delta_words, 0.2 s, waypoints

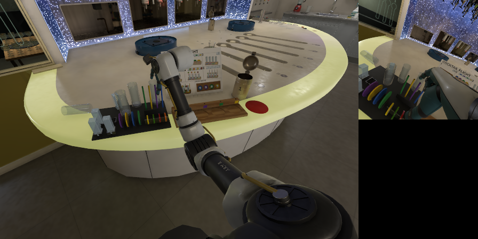R -109 340 617, -33 94 12, -34 -24 91, 62, tips 15 -6 124, 15 99 125, 6 44 74, -10 40 66, -21 39 60. Base. Head -35 41. Camera 595, 0 67 74, 100 0 0

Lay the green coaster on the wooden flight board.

R left 42 down 37 near 4 tipnear 6 cw 3 tipright 1 open 1t500500500i500500500m500500500r500500499l500500501 B500500500 E501500
